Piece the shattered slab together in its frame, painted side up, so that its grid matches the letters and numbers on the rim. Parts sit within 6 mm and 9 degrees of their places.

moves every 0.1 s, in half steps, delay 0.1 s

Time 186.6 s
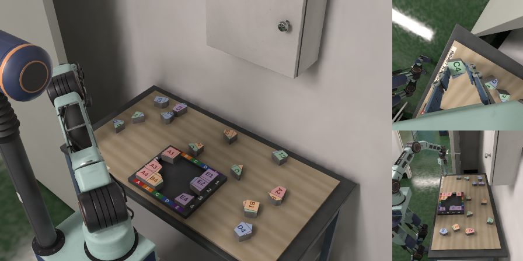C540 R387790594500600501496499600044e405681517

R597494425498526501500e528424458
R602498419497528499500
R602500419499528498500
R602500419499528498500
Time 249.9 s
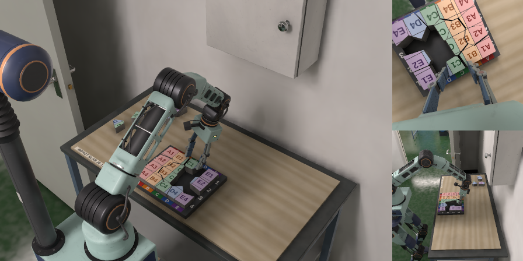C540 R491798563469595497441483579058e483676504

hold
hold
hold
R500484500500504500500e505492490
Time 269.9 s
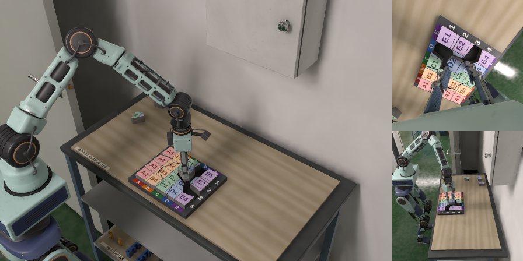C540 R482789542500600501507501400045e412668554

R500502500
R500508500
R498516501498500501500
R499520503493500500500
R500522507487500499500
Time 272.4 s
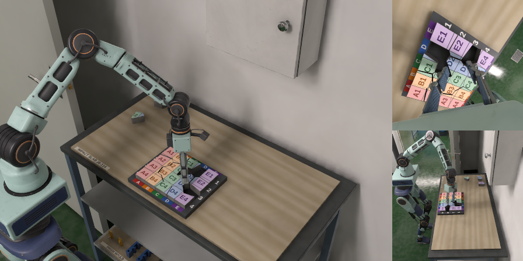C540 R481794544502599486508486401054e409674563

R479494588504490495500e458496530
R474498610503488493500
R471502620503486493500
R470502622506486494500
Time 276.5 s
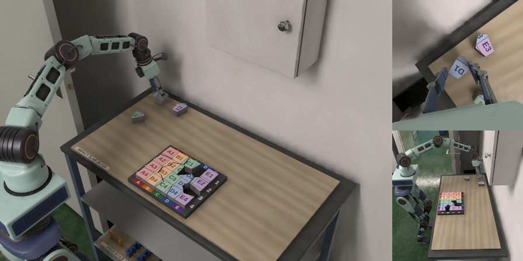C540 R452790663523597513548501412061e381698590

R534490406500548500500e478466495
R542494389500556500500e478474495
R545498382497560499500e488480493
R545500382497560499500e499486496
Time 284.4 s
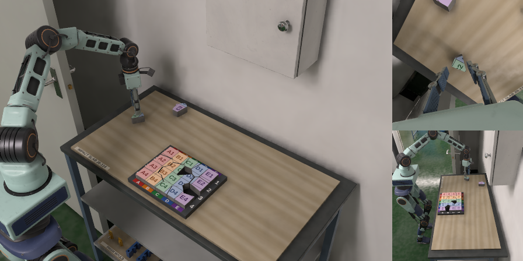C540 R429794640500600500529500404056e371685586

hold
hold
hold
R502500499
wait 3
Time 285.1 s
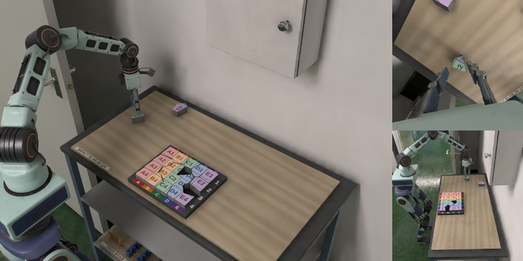C540 R429794640500600500529500404056e372684586

R500508500
R500518500
R500526500
R502526499
R502520499
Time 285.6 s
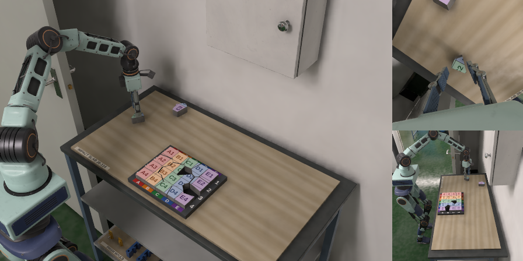C540 R429798640500600500529500404056e372687587

R500514500500500500479
hold
R498504501
hold
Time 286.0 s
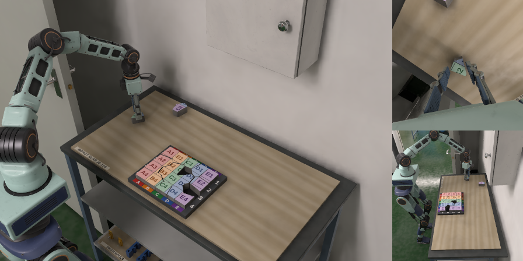C540 R429800640500600500529500404042e373688587

hold
hold
R500492500500500500493
R500478500
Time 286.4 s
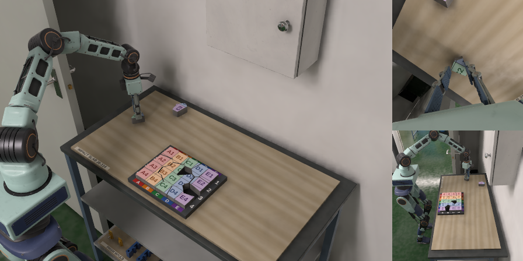C540 R429800639500600500529500404042e372687587

R503452498500500500504e492478491
R507438488500502500500e491468487
R524450463500504500500e501462480
R539472436500504500500e514464477
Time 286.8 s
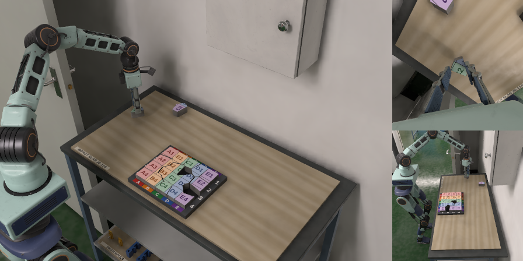C540 R431789636501600500527500404042e371681584

R553488413500506500500e524466475
R561494400500508500500e530466473
R560498399498508501500e534472475
R562500397498506501500e537478476
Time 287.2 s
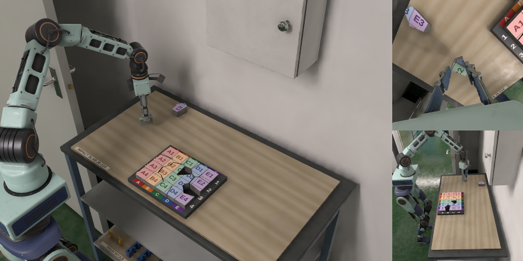C540 R444788616500600501522501403042e378673578

R564500396499508498500
R562500397499508498500
R561500396497508499500
R563500395498508501500
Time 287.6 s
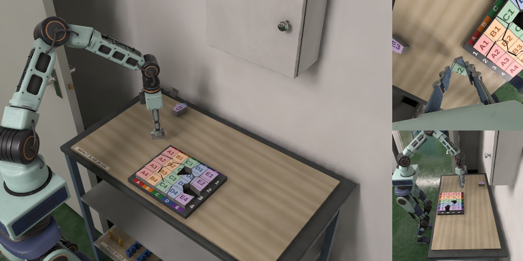C540 R457788593500600500517500401042e387669572

R562498397500506500500
R562498397499506498500e548498471
R562498397499508498500e547502474
R560500399500508500500e552504471
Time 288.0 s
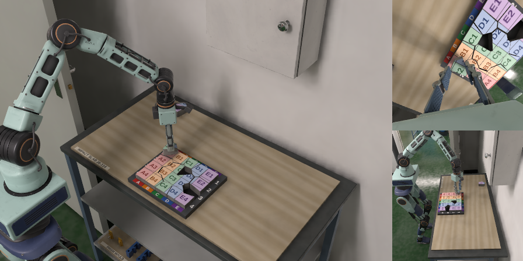C540 R471788570500600501511501401042e399668565

R554504407500506500500e551506472
R546506424499506498500e541510475
R530504451e526508485
R515502476499502498500
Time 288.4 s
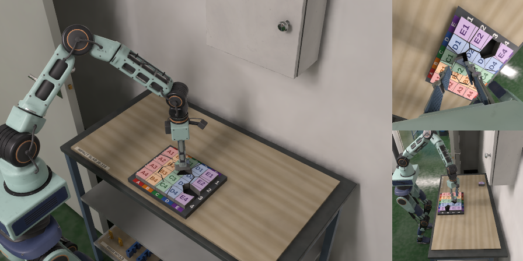C540 R481789554500600501507501400042e408670560

hold
hold
R500500500
hold
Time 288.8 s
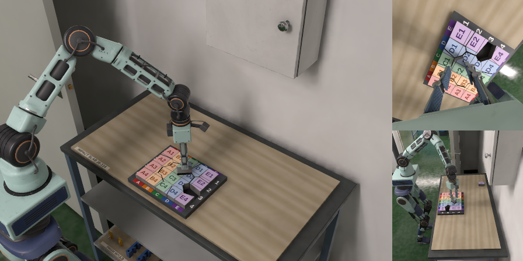C540 R482789553501600501507500400042e409670559

R500500500
R500504500
R500508500498502501500
R500510500
R500510500
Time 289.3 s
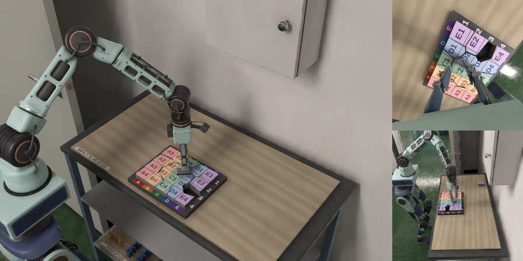C540 R482791553500600500506500400042e409671560

R500510500
R500510500
R500510500
R500510500
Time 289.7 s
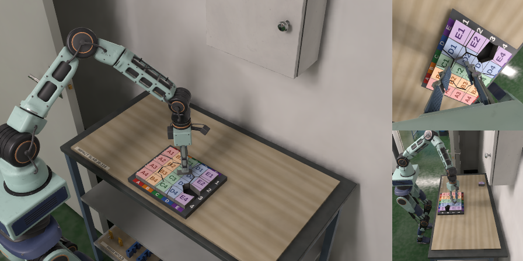C540 R482793553500600500506500400042e410672560

R500512500
R500512500
R500510500
R500510500
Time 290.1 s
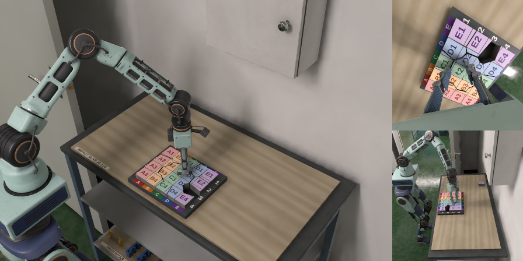C540 R482796553500600500506500400042e411674561

R499510503
R499508503
R500504500
hold
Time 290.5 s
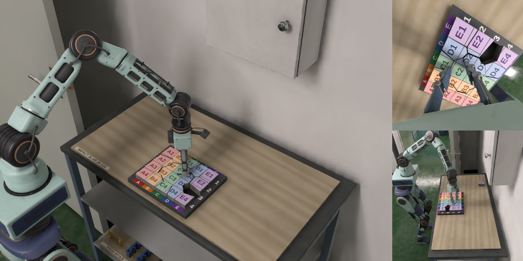C540 R482798553500600500506500400042e412675561

R500500500501500502510
R500500500501500502506
R500500500
hold
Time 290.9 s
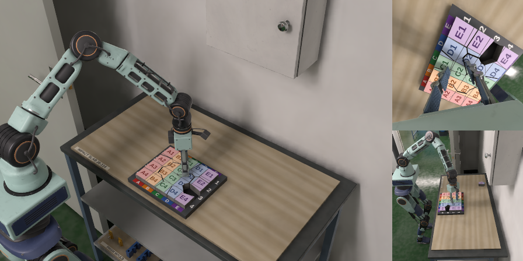C540 R482798553499600500506500400048e412675561

hold
hold
R499484503
R499472510499498498500
R496476538499492496500
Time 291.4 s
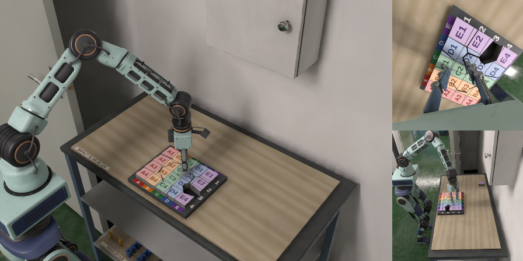C540 R482795554500600500507500400048e411673561

R493488569501486494512
R492496598500482493500
R492498613502480492500e466514539
R489500619502478492500
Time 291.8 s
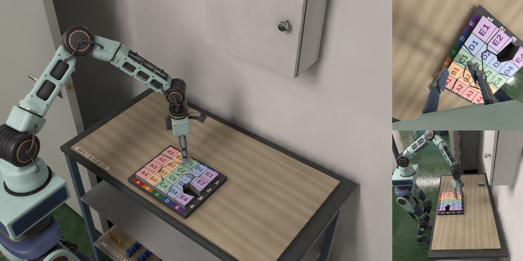C540 R480793574505600501519500402060e404674567

R490502616502478492500
R491500618503476491500
R491500618503478491500
R490500616505478492500
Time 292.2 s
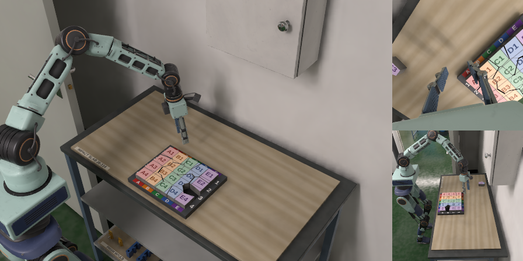C540 R478793600511599504536499407060e398679574

R490502616505478492500
R490500616506478491500e485536529
R490500616506478491500
R491500618506476491500
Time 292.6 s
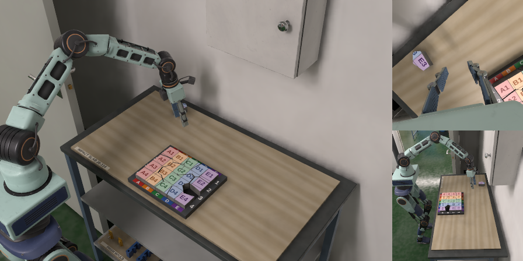C540 R476793625516598509551499414060e395687580

R492500615506478491500
R493500603507480493500
R495500587507484496500
R497500554505490497500
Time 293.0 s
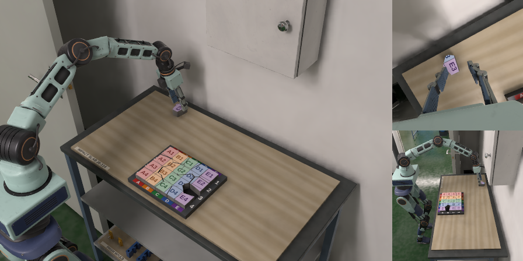C540 R474793648519597515563500423060e397698584

R499500527503494498500
R499498510
hold
hold
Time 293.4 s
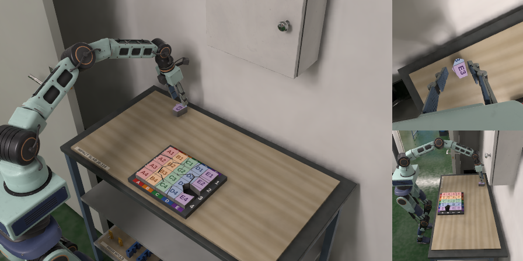C540 R474793652519597517566500424060e397700584

hold
R500510500
R500520500
R502528499
R502526499
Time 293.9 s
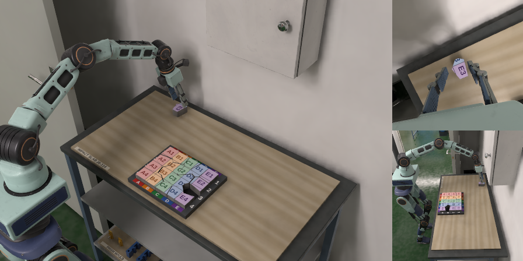C540 R474796652519597517566500424060e398701585

R500522500
R500514500500500500478
R500508500
R500504500
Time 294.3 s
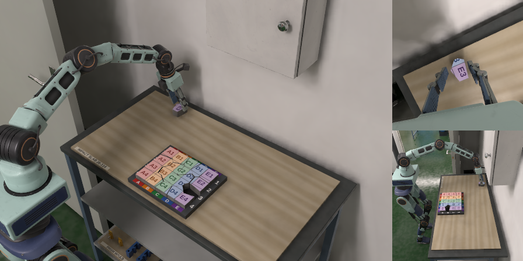C540 R474800651519597517566500424057e398703585

hold
hold
hold
R500490500500500500492
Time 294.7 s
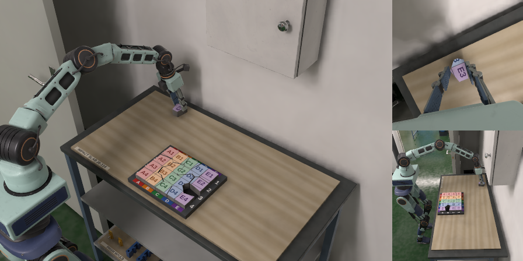C540 R474801651519597517566500424045e398703585

R500476500
R501452497502498499500
R501438487500494500500
R504448459500486500500e489442483
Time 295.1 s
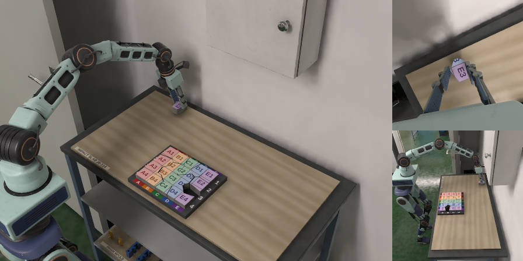C540 R474794651519596518566500425045e397697584

R508472425500474500500
R511488392500462500500
R512494375497456499500
R512500368497452499500
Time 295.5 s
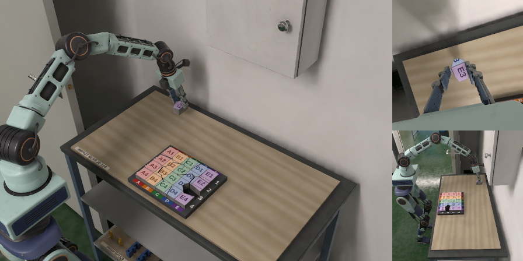C540 R476788633515596522582500442045e399679573

R510500369498452501500
R512500368498452501500
R514498367498452501500
R513500370498450501500e541474428
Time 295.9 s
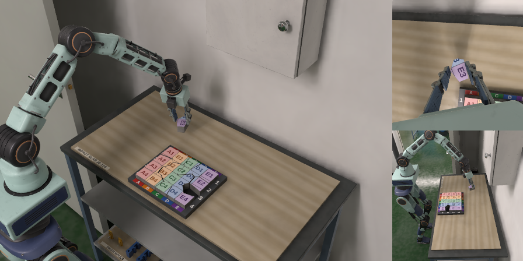C540 R478788604507596526597500475045e410667555

R513500370497450499500
R513500370497452499500
R513500370498452501500
R511500371500452500500
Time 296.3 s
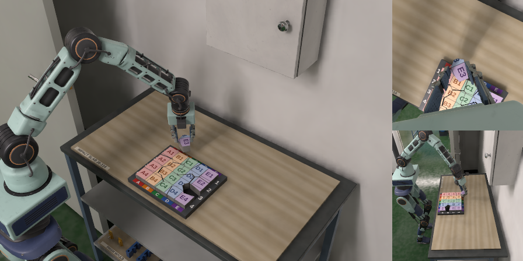C540 R481788575497596526599500511045e419664540

R513500370500452500500
R513498370497452499500
R513500377497454499500
R509502386497456499500e525512455
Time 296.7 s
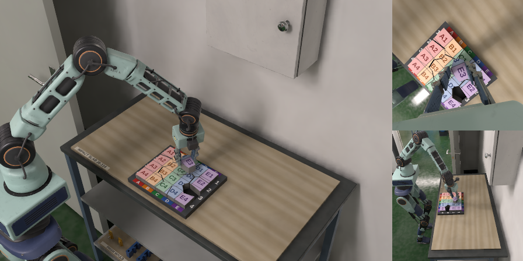C540 R484788547488596523589500546045e425665525

R509504404500464500500e522514464
R506506439500478500500
R504504469499488498500
R501500490
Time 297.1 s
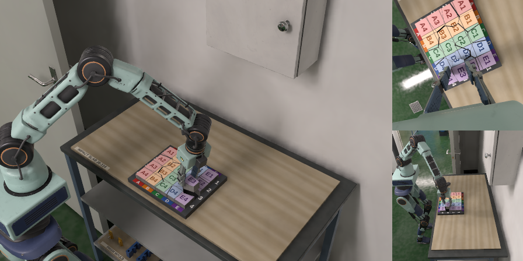C540 R485789529482596520576500565045e429667519

hold
hold
hold
hold
R500502500501500502500
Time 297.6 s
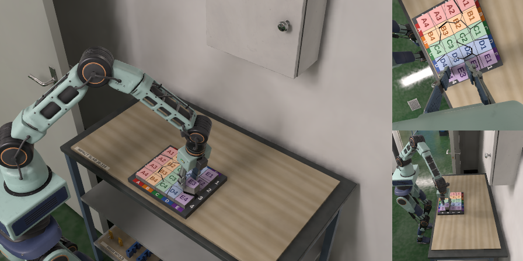C540 R485789529483597519575500566045e429667519

R500506500
R500508500
R500508500
R500510500
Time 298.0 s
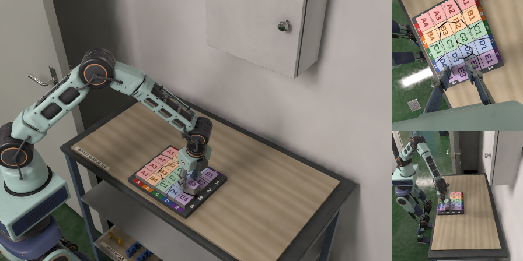C540 R485791529482596520575500566045e430668519

R500512500
R500510500
R500510500
R500510500
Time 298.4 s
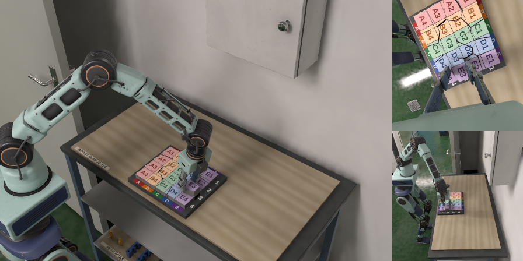C540 R485794529482596520575500566045e431670519

R500510500
R500510500
R500510500
R500510500
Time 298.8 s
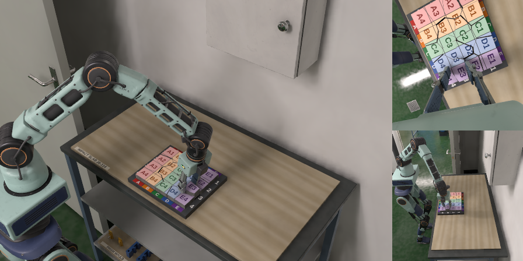C540 R485796529482596520575500566045e432671519

R500506500
R500502500
hold
R500502500500500500510
R500500500500500500507
